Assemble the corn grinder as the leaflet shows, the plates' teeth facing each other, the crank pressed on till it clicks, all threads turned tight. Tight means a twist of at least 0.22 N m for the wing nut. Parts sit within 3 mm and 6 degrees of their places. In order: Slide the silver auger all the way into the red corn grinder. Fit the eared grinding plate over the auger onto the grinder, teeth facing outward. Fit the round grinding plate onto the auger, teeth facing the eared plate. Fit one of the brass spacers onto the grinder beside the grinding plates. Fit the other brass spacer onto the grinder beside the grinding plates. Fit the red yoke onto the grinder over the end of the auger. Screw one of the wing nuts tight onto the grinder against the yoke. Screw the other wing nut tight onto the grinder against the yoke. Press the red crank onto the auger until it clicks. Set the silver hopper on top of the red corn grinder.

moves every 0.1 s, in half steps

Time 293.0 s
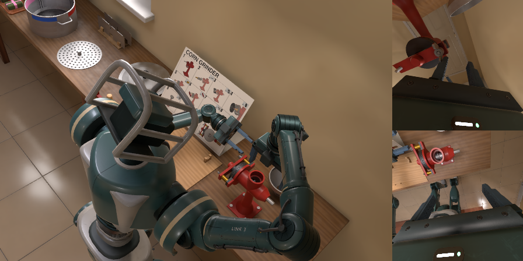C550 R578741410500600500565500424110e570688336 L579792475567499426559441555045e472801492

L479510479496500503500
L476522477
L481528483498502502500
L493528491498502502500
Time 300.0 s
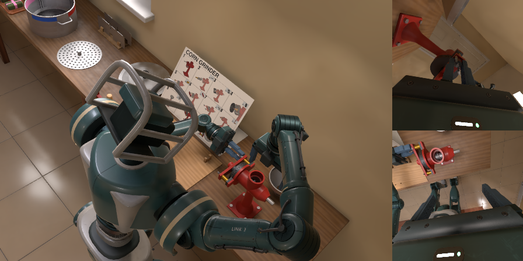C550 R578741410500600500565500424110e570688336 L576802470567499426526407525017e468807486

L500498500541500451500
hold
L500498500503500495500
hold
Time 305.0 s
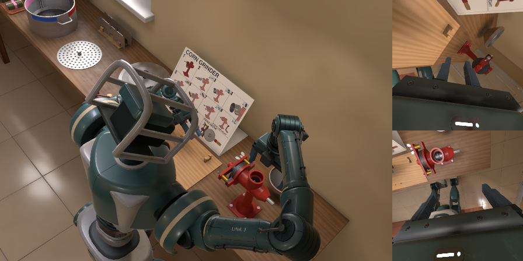C550 R578741410500600500565500424110e570688336 L530811500556562445568428488032e428789510

L419516551524498529500
L419516551526498528500
L419516551526498528500
L419518551524498527500
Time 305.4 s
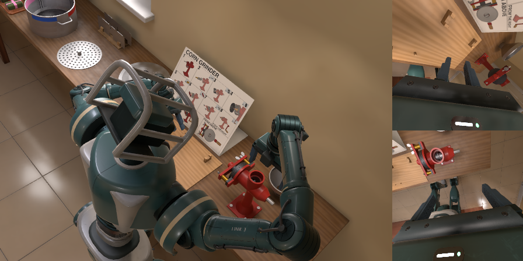C550 R578741410500600500565500424110e570688336 L513814511541582461582447477032e418778513

L419520551524496527500
L419522551524496529500
L419524551524498529500
L419526551526498528500
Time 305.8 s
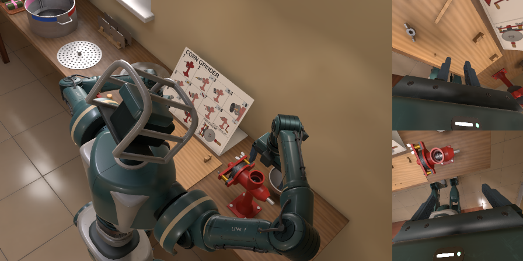C550 R578741410500600500565500424110e570688336 L495819523524595478591470472032e409769514

L418530549526498528500
L420534548526496528500
L428536545524496527500
L452534531517498518500
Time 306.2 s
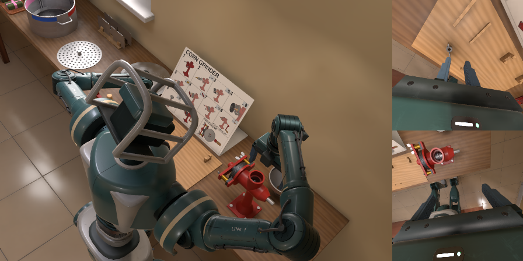C550 R578741410500600500565500424110e570688336 L478826533504600497596495471032e404762514

L476528514507500509500
L491516505503500504500
hold
hold
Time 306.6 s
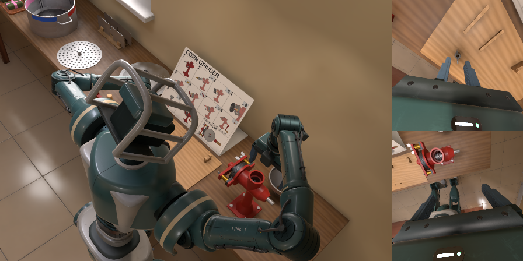C550 R578741410500600500565500424110e570688336 L475830535500600500596500471032e404762513

hold
hold
L500510498500488500500
L500520498500474500500
L500524500500470500500
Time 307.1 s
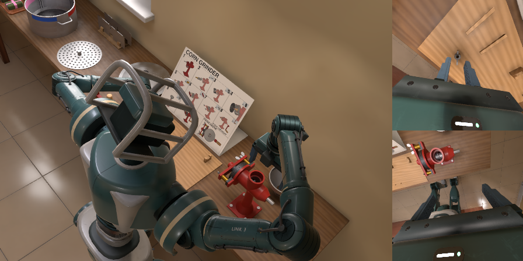C550 R578741410500600500565500424110e570688336 L475833535500600500599500483032e404763513

L500526500500470500500
L500536500500478500500
L500544500500488500500
L498534500
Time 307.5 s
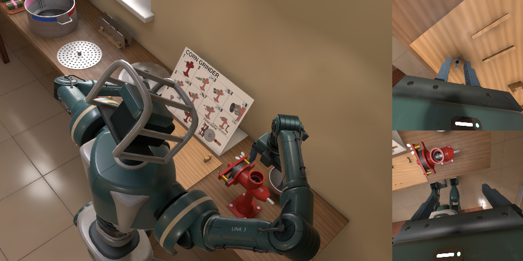C550 R578741410500600500565500424110e570688336 L475841535500600500600500497032e405768512

L498516500
L500504500
hold
hold
L500500500502500500468
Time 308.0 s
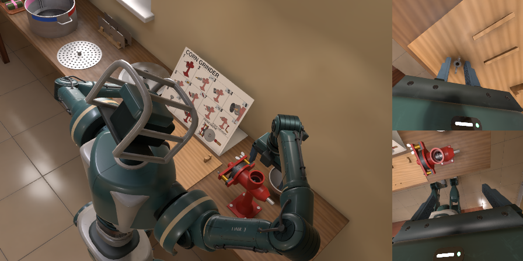C550 R578741410500600500565500424110e570688336 L475842535500600500600500497032e405769512

hold
hold
hold
hold
